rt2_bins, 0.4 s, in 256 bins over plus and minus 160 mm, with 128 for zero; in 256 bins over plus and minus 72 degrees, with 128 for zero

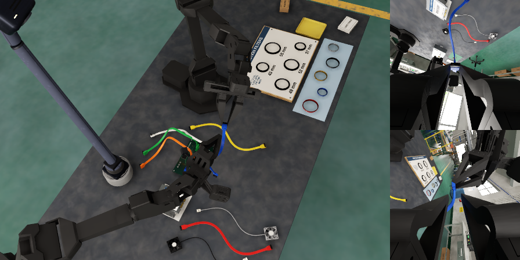R 343 142 346, 1 100 -8, 26 7 96, 19. L 331 198 355, 20 -68 -71, 84 49 -24, 13. Camera 643 -285 1234, -35 40 -85, 82 57 -7

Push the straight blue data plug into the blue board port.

0 126 143 127 124 128 130 181 128 128 128 128 128 128 242
